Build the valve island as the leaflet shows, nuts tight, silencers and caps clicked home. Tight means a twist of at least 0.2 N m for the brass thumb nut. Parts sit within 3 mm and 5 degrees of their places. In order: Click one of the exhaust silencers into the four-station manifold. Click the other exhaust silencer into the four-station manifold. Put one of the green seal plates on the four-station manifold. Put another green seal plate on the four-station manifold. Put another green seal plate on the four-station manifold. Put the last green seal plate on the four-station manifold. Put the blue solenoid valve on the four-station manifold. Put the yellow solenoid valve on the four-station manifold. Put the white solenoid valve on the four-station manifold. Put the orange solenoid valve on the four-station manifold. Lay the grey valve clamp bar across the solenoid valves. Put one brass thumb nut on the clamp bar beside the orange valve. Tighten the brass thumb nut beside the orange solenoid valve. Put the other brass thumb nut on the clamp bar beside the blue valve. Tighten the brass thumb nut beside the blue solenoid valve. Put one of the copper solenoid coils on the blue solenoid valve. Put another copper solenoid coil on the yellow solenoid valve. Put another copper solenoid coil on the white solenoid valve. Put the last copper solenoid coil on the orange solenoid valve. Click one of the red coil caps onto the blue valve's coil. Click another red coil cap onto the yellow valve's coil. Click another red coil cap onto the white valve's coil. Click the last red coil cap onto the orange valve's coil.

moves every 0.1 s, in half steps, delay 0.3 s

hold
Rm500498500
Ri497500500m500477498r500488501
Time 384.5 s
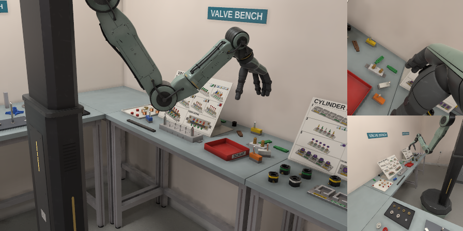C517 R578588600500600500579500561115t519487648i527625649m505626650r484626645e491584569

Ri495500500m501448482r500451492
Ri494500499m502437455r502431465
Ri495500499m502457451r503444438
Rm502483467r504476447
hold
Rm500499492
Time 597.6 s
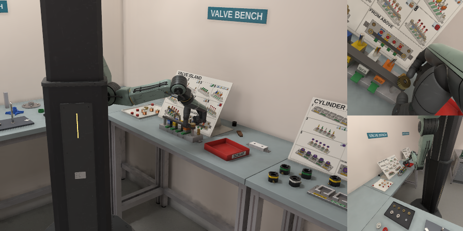C517 R526646658500600501573500568020t523528629i523584630m508552589r487549580e426605653

R502500500500470500500
R500498502500470500500
R498498502500468500500
R500500500500468500500
R500500500500468502500
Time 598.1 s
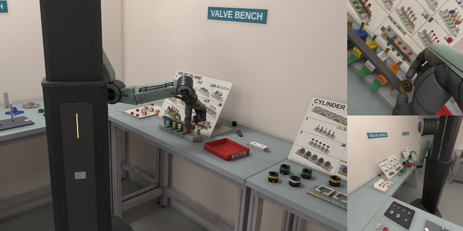C517 R526645658501600500550500586021t522529629i523584630m508552589r487549580e434602650

R500500500500470502500
R500498500500482500500
hold
hold
hold
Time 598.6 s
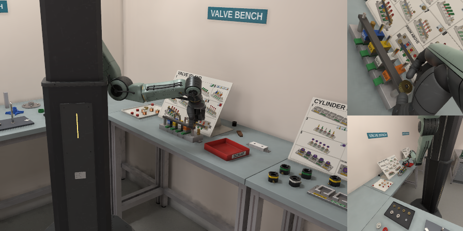C517 R526645658500600500523500597021t522529629i523584630m508552589r487549580e441597649

Rt500502500i500498500
Rt500505500i501495500
hold
R500500500i501495500
Ri500495500
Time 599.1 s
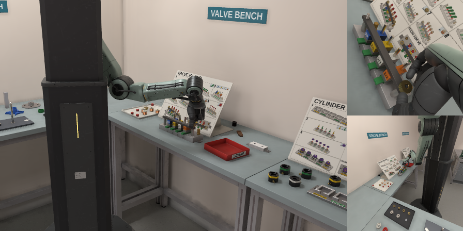C517 R526645659500600500522500597017t523531629i523582630m508552589r487549580e441597649

Rt500497500i500495500
Rt500496500i501495500
Rt500506498i501495498m500500499r500500499
Rt501515495i502489494m500500496r500500496
Rt502519492i503484490
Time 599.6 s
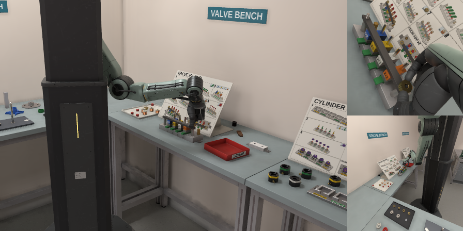C517 R526645659500600500523500597014t522531629i524575631m508552589r487549580e441597649

Ri503484491m500500496r500500496
Rt502518492i504482490m500500496r500500497
Rm500500496r500500497
Rm500500496r500501497
Rm500500496r500501497
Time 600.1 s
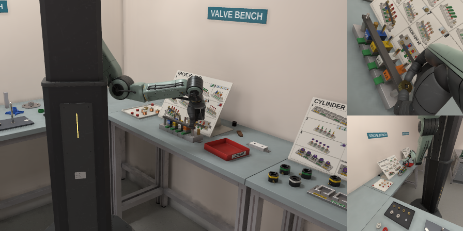C517 R526645658500600500523500597009t523535628i526575630m508552584r487549574e442597649

R494500501500502500500
R494500501500512500500i498482490m500501497r500501497
R494500501500526500500
R496500501500532500500
R500502500500534500500t505517492m500501499r500501499
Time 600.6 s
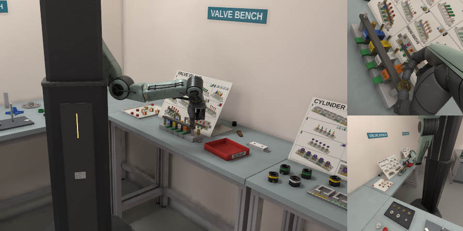C517 R527645658500600501528499596009t522536628i529575631m508553578r487550570e440598649

R500502500500534500500
R500502500498534500500
R500502500498534500500
R500502500500536500500
R502502500500536500500
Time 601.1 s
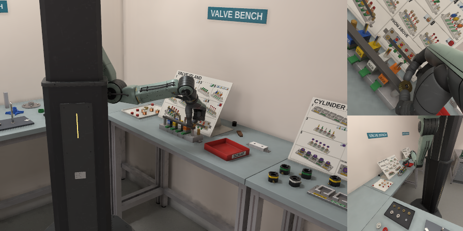C517 R526645658500600501556500583010t520536629i526575631m508554576r486551568e431603651

R502502500498536498500
R502502500498536498500
R502502500498536500500
R502502498500538500500t510517492
R503502497500538500500
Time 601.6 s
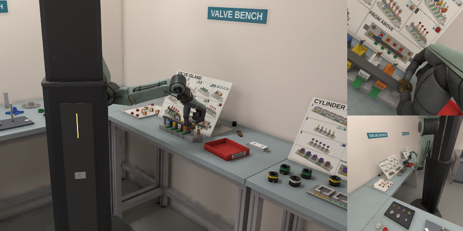C517 R526645658500600501579499561010t518536629i526575631m508554576r486551568e423607654

R503502495498536500500
R503502493498534498500
R504502491498522498500
hold
R504500489500504500500
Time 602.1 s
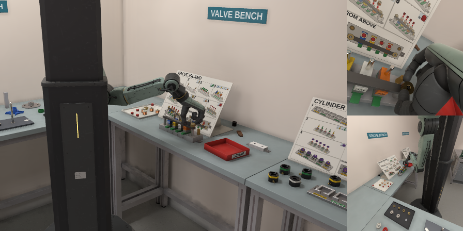C517 R525645659500600501594499533010t522536629i526574631m508554576r486551568e416609658

hold
Rt505514494i500486492
Rt502505498i500495498
Rt500499500i501500500
Ri500501500
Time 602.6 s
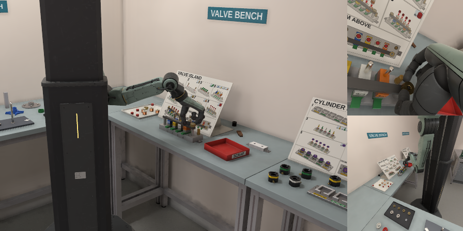C517 R525645659500600500595500530010t521536629i526574631m508554576r486551568e416609658

R504502491t500499500i500501500
Rt499499500i500501500
R500500502t499497500i500503500
Rt499492501i499508499m500499504r500499503
Rt500491500i497508499m500500507r500498507
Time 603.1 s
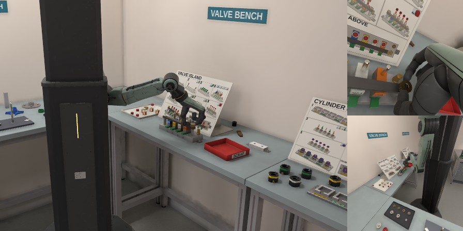C517 R526645658501600500596499529013t522534629i527576632m508554576r486551568e416609658

Rt501497499i497505499m500500507r500497508
Rt501502499i498501500m500500507r500499506
Rm500499506r500500505
Rt500502500i499499500m500499505r500500503
hold
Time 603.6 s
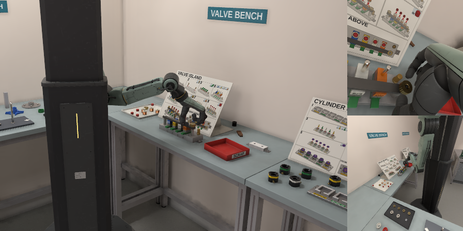C517 R526645658500600500596499529023t522527629i524585630m508554585r487548576e416609658

R500500498
R500496498
R498480500
R493460508r500500501
R479448525
R463448545500502502500
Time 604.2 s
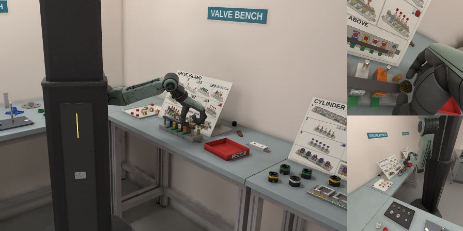C517 R526644658500600500596500529021t522528629i523584630m508553589r487549579e416609658

R447466565
R435486579500502500500
R432500582500502500500
R432508582
R432510582500502502500
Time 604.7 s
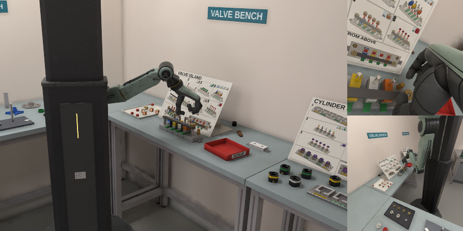C517 R517633670501600500596499528020t522529629i523584630m508553589r487549580e408611662

R432512582
R432512584
R435510586502502502500
R439510589
R444512590
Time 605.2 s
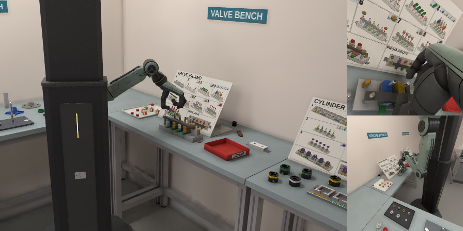C517 R498635693501600499597500526020t522529629i523584630m508553589r487549580e392614664

R450510593
R453510596500502502500
R458510597
R460510599502502502500
R465510602
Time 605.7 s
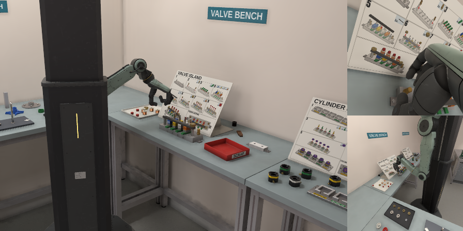C517 R482638718501600500597500524020t522529629i523584630m508553589r487549580e388614663

R465510602
R467508601502502500500
R467510601
R464512600
R464516598500500502500
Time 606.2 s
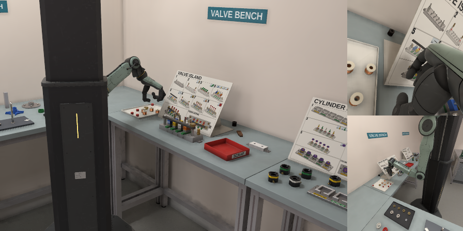C517 R472641746500600500597500522020t522529629i523584630m508553589r487549580e394613672

R469526591500502502500
R472536580
R482544551
R493544524
R497528505
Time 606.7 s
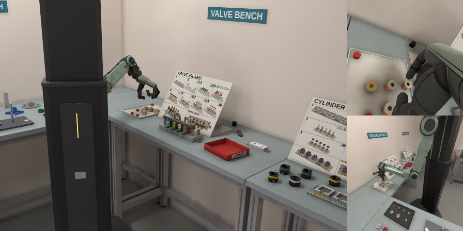C517 R463646772500600499598500520020t522529629i523584630m508553589r487549580e398610688

hold
hold
R502500500
R500504502
R500518508
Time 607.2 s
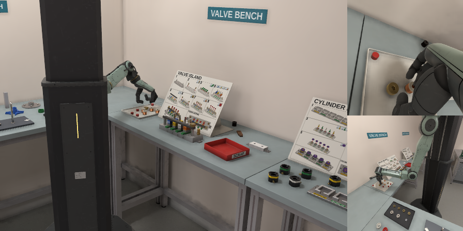C517 R461653778500600500598500520020t522529629i523584630m508553589r487549580e398610689

R498534517
R497540515500502500500
R500536508
R500520502
hold
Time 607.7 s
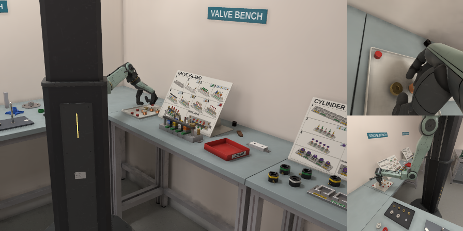C517 R460659780500600500598500520020t522529629i523584630m508553589r487549580e399609691

R500500498
hold
Rt500502500i500498500
Rt500505500i501495500
hold
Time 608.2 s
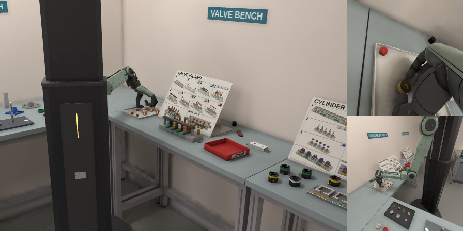C517 R460663780500600500598500520020t522529629i523584630m508553589r487549580e399609691

Ri501495500
Rt500502500i500495500
Ri500495500
Rt500499499i500499499
Rt500502498i500497498m500500498r500500497
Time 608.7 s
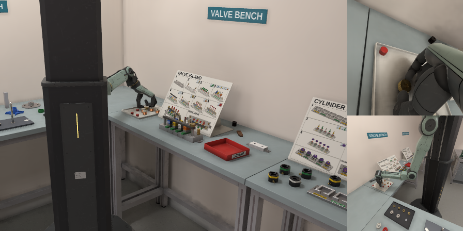C517 R460663780500600500598500520013t522533629i524578631m508553589r487549580e399609691

Rt501505497i501495497m500499496r500500496
Rt501506498
Rt500506498i501493498m500500496r500500497
Rm500500496r500500497
Rt500506498i501492498m500500496r500500497
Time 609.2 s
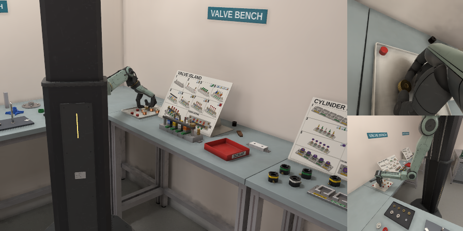C517 R460663780500600500598500520010t523535628i524576630m508552587r487549577e399609691

Rm500500496r500501497
Rm500500496r500501497
R500496500
R500480500500496500500m500501497r500501497
R501456496500490500500
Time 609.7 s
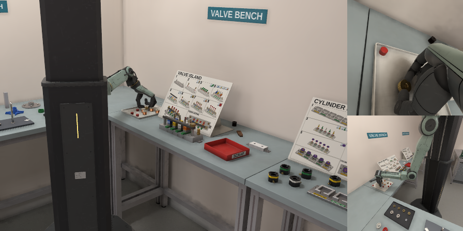C517 R460662781500600500598500520009t522535628i524575631m508552580r487549572e399609691

R506434482500482500500
R513422466500476500500m500501499r500501498
R521428444500470500500
R531442424500468500500
R535464406500468500500
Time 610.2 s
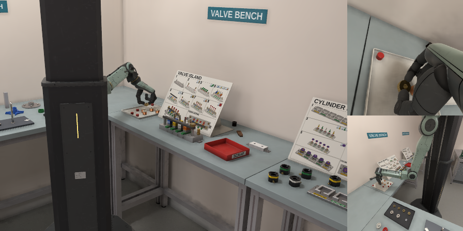C517 R461651778500600500596500530010t522535629i524575631m508553577r487551569e398610687

R538480402500470500500
R538488402498470500500
R537492404498470500500
R535494406500470500500
R535492408500472500500
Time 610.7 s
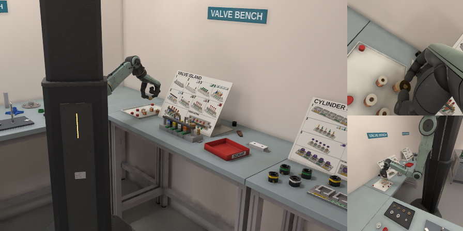C517 R470640755500600501582499557010t522535629i524575631m508554576r487551567e395613671

R535492408498472500500
R535494408498472500500
R537494408498472500500
R537494406498470500500
R537496406498470500500
